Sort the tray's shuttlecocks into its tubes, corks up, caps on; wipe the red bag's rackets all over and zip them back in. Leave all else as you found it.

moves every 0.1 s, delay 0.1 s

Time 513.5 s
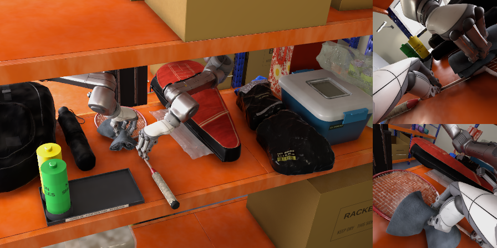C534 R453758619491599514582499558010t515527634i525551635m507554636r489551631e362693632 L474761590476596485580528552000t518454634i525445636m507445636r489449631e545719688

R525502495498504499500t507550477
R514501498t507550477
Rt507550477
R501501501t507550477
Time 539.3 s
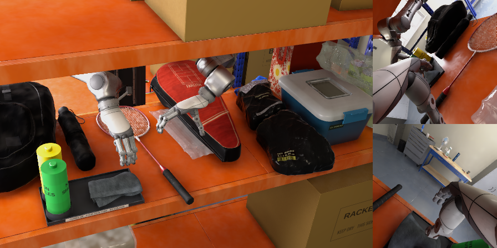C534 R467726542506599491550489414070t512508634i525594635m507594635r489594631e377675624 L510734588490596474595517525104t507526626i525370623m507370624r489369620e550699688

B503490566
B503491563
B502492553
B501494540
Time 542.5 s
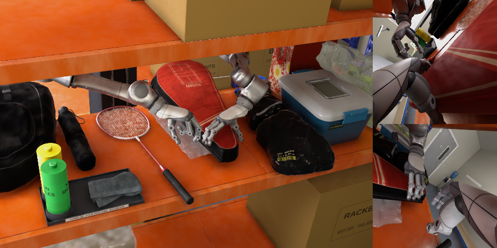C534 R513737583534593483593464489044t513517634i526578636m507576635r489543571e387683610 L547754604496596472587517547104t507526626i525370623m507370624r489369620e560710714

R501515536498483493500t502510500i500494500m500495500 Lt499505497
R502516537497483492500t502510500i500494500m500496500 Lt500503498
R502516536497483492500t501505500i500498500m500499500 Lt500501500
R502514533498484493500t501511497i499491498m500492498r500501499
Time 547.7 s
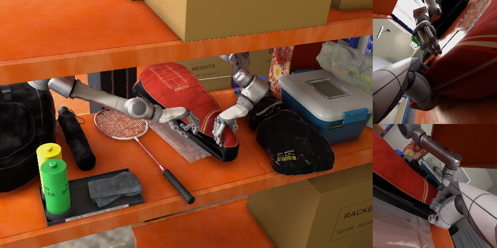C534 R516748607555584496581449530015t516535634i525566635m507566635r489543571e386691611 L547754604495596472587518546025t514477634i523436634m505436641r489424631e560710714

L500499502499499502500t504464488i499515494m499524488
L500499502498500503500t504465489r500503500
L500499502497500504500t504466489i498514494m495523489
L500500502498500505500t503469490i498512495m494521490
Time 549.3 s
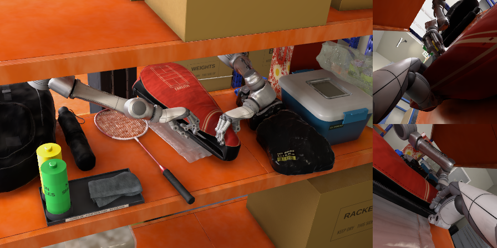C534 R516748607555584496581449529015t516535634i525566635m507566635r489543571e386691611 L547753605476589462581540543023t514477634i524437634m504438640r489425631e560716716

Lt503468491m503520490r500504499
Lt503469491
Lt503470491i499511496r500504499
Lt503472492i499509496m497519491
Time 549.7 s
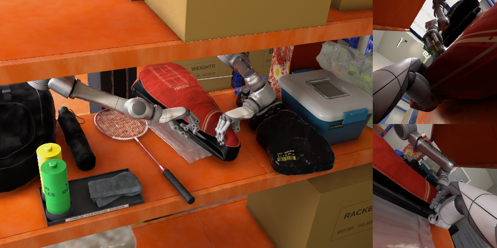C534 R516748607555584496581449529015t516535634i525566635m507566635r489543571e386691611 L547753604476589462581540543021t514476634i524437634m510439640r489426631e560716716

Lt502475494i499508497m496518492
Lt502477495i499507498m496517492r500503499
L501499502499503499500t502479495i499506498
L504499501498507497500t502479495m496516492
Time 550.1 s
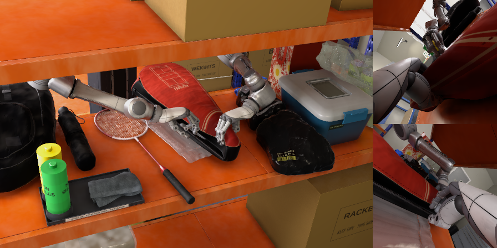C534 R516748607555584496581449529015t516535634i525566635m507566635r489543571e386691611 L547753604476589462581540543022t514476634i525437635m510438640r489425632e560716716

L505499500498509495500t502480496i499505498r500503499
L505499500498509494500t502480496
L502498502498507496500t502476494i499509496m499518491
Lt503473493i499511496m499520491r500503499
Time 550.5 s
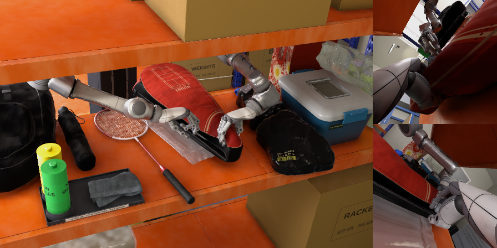C534 R516748607555584496581449529015t516535634i525566635m507566635r489543571e386691611 L550753603478590462589534531024t514477634i524435635m506437640r489426631e555708709

Lt503470492i499513495m499520490
Lt503467490i499515494m498521489r500503499
Lt503468490
Lt503470491i499513495m494520490
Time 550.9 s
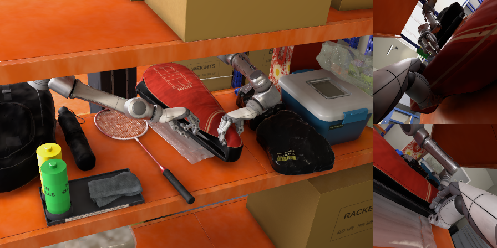C534 R516748607555584496581449530015t516535634i525566635m507566635r489543571e386691611 L550753603478590462589534530021t515474634i525436634m512438640r489427631e553706707

Lt502473492i498511496m494519491
Lt502475493i499510496m497519491r500502500
Lt502476493i499510496
Lt501483497i500503499m500510495r500496501
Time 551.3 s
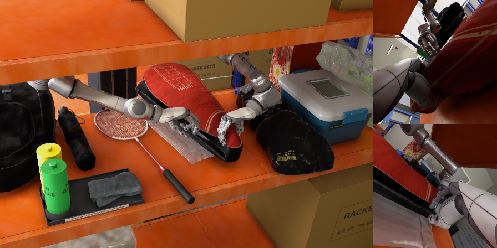C534 R516748607555584496581449529015t516535634i525566635m507566635r489543571e386691611 L550753603478590462589534530021t515474634i524435635m508438640r489428631e553706707

Lt497509501i501477502m499480499r500481502
Lt494533498i501454499m501453495r499458498
Lt494537495i500454495m498450490r500466497
Lt496529492i500463490m496463487r500475495
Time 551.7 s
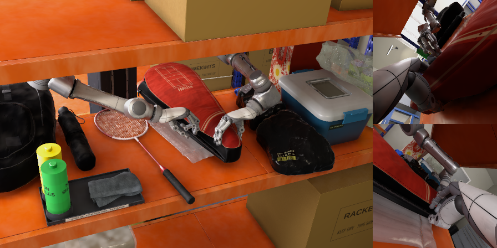C534 R516748607555584496581449529015t516535634i525566635m507566635r489543571e386691611 L550753603479590462589534530082t510499634i525399636m509402639r489397632e553706707

Lt497521491i500479491r500487495
Lt499510496i500487493m499495498r500492497
Lt500501500i500502500m501502501r500497499
Lt500498501i500508504m501503502
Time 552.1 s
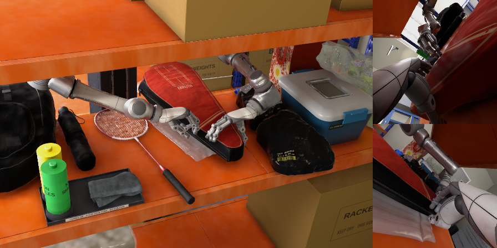C534 R516748607555584496581449530015t516535634i525566635m507566635r489543571e386691611 L550753603478590462589534529104t507522627i525370625m506376629r489378626e553706707

Li500509504
Lt500497501
Li500502501
hold
hold
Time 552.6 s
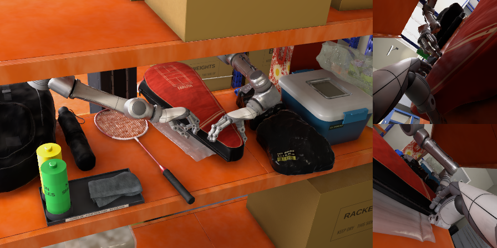C534 R516748607555584496581449529015t516535634i525566635m507566635r489543571e386691611 L550753603478590462589534529104t508518628i525379630m506379630r489379627e553706707

hold
Li500501501
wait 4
L498498503501500497500
L496496503503500492500i501501500
L495494502504500488500
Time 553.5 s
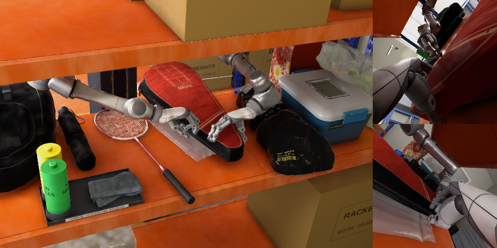C534 R516748607555584496581449529015t516535634i525566635m507566635r489543571e386691611 L550753603479590462590533529104t508518628i525379630m506379630r489379627e553706707

L494493502505500487500e502492500
L493493500505500486500e499487497
L494494500505500486500i499499499
L495494500504500487500
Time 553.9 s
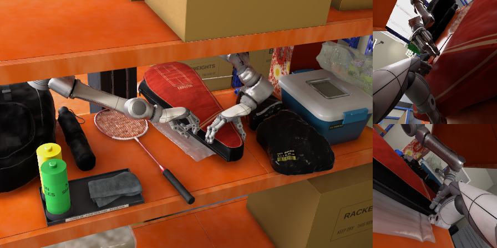C534 R516748607555584496581449530015t516535634i525566635m507566635r489543571e386691611 L548752603497595469594514531104t508518628i526380630m506379630r489379627e555704709

L496495501503500489500i499499500
L497496502502500493500
hold
L499499502
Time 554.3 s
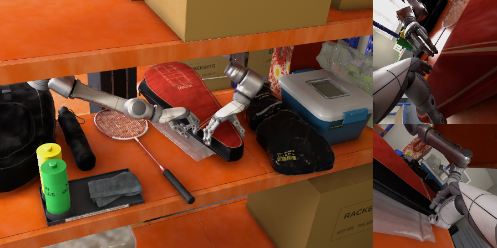C534 R516748607555584496581449529015t516535634i525566635m507566635r489543571e386691611 L548750603512595473595497531104t508518628i525379630m506379630r489379627e555701708

hold
Lt500501500i500502501r500501500
L500499504499499501500t500497502i500506503m500504502r500504502
L499500508499497504500t501494504i500509504m500507504r500508504
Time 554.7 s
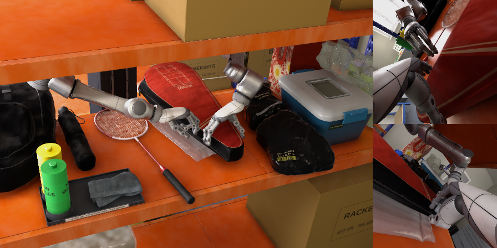C534 R516748607555584496581449529015t516535634i525566635m507566635r489543571e386691611 L547750603512596473595497531104t508518628i524379630m506379630r489379627e555701707

L499500510498496506500t501490505i500510504m500510505r500510504
L499500509497496506500t501489504i500511502m500511503r500511503
L499500507t501496501i501510501m500511501r500510501
Lt498514493i501496499m500511500r500510500
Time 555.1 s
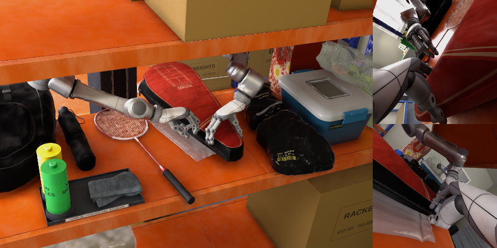C534 R516748607555584496581449529015t516535634i525566635m507566635r489543571e386691611 L547750605507595471593504536104t508514631i524389634m506389635r489390631e560705712

L498500503500500501500m500510500r500510500
Lm500511500r500510500
Li500498499m500511500r500511500
Lm500512500r500511500
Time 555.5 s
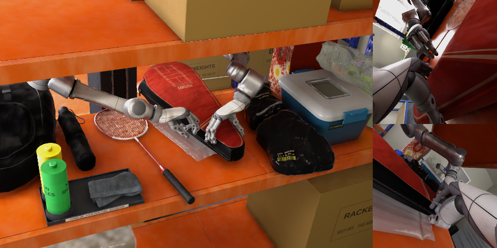C534 R515748607555584496581449529015t516535634i525566635m507566635r489543571e386691611 L547750606506596471593505537104t507525626i525385633m506402635r489403631e561706713

Lm500512500r500511500
Lm500512500r500511500
Li500499500m500512500r500512500
Lm500513500r500512500
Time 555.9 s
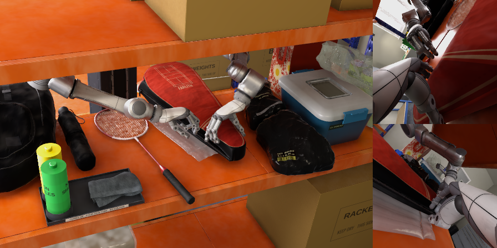C534 R516748607555584496581449529015t516535634i525566635m507566635r489543571e386691611 L547750606506596471593505536104t507526626i525384633m506413636r489415632e561706713

Lm500513500r500513500
Lm500514499r500514499
Lt500499501i500502501m500507499r499492499
Lt500481507i500513504m500506497r500485499
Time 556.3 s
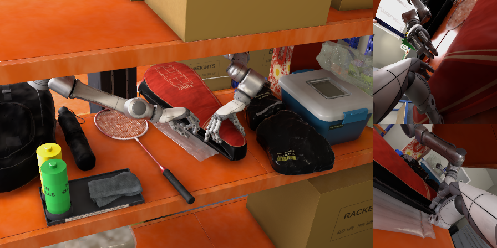C534 R516748607555584496581449529015t516535634i525566635m507566635r489543571e386691611 L547750606506596471593505536104t507527625i525383633m506425637r489426633e561706713

Lt500463510i499524506m500510495
Lt500451508i499528504m499516493
Lt501450502i499527500m499522493r500507499
Lt501457499i499520498m499523494r500507499
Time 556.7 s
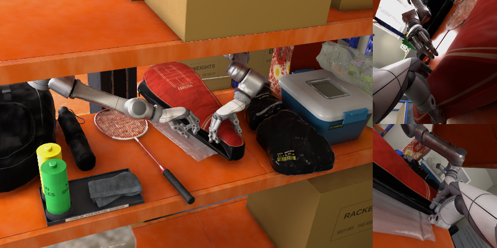C534 R516748607555584496581449530015t516535634i525566635m507566635r489543571e386691611 L547750606506596471593505536075t509507633i524406638m507426635r489411632e561706713

Lt501458499i499517495m499525494r500507499
Lt503456490i499522492m498529493r500506499
Lt503459488i500518493r500506499
Lt505454482i499522493r500505500
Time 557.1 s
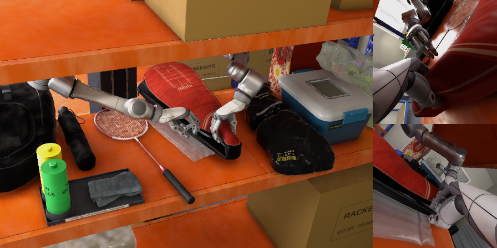C534 R516748607555584496581449529015t516535634i525566635m507566635r489543571e386691611 L547750606507596471593504536031t513482636i523430633m507439636r489420631e561706713

Lt504459483m496521489r500504500
Lt504461484r500504500
L500499502499499501500t504463485i499514495m496520489r500504500
L500499502499499503500t503468488i499512496m497519490
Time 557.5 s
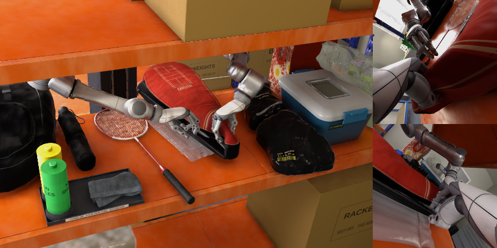C534 R516748607555584496581449529015t516535634i525566635m507566635r489543571e386691611 L547750606506595471593505536016t515473633i523439632m508442638r489426630e561706713

L501498503498499505500t502475492i500508498m497517492
L501498503497500507500t501481495i500505499m499515493r500501500
L503498503496500508500t501484496i501503499m501513494
L503498503496499510500t501485497i500503499
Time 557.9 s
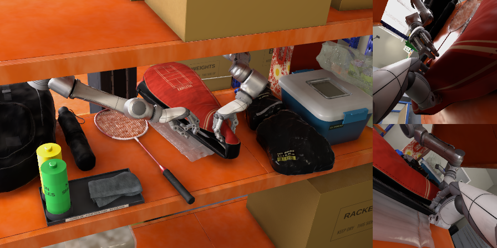C534 R516748607555584496581449529015t516535634i525566635m507566635r489543571e386691611 L547750606500595469593511536020t514477634i524438634m504442638r489429630e561708714

L504498504496499511500t501487497i500502499m499512494r500499501
L503498504495499511500t501488498i500502499
L503498504495499511500t502478496i499506498m500514493r500501500
L503498504496500510500t503465491i498514495m498519490r500504499
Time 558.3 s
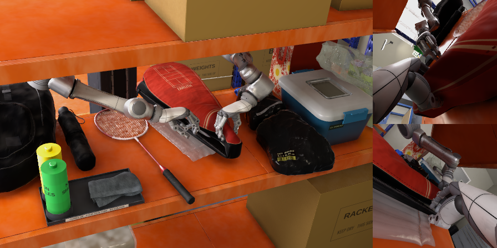C534 R516748607555584496581449529015t516535634i525566635m507566635r489543571e386691611 L548749606487592463590526535030t513483634i524434634m508440639r489428631e562711716

L502499503497500508500t505453484i497521491m497522488r500506498
L500500503497500506500t505453483i498520491m496522488r499506498
L500499503498500504500t505458484
Lt503464487i499513494m497519489
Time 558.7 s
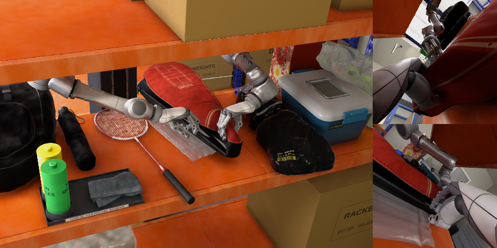C534 R516748607555584496581449529015t516535634i525566635m507566635r489543571e386691611 L549749606478589460586537534016t515474633i523440633m508443638r489430630e562713717

Lt502471491i499510496m497517491r500503500
Lt501479494i499506498m497515492r500501500
Lt500487497i500502500m498512494r500501500
Lt500491498i500499500m499511494
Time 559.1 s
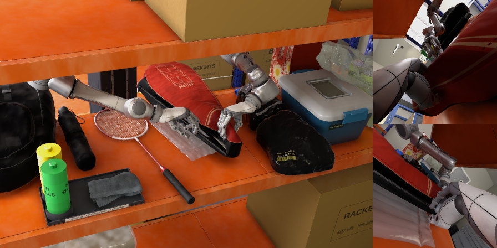C534 R516748607555584496581449529015t516535634i525566635m507566635r489543571e386691611 L549749606477588459586538534016t515474633i524440633m507442638r489430631e562713717

Lt500493499i500498500m497510495r500501500
Lt500491499r500501500
Lt501483498i500505499m498514494r500503499
Lt503469493i499512496m497517491r500505499
